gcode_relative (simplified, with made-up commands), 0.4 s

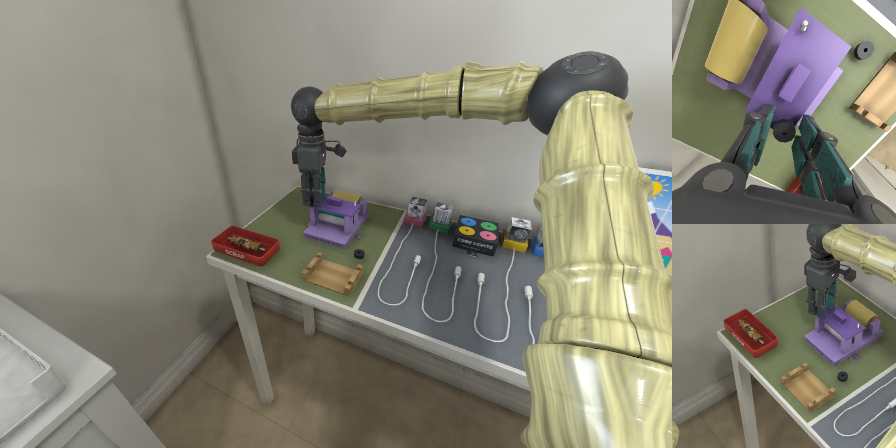R 796 -284 114, 1 0 -100, -81 58 -1, 35. Base. Head -25 34. Camera 131 -38 497, 75 -35 -56, -42 -91 0

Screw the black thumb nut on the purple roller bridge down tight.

G91 G1 X0.5 Y3.0 Z15.7 A0.1 B0.0 C13.1 S34.7
